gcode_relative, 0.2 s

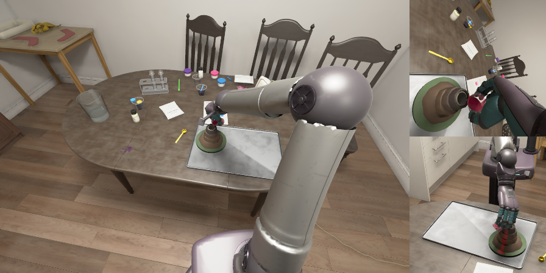R 617 50 131, 16 -28 -95, 87 50 0, 35, tips 15 21 124, 21 71 126, 3 72 126, -13 65 122, -28 67 109. Camera 21 148 694, 66 -5 -75, -7 -100 0

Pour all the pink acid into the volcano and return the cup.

G91 G1 X-0.7 Y0.5 Z-0.3 A-2.6 B-1.7 C0.1 S20.6
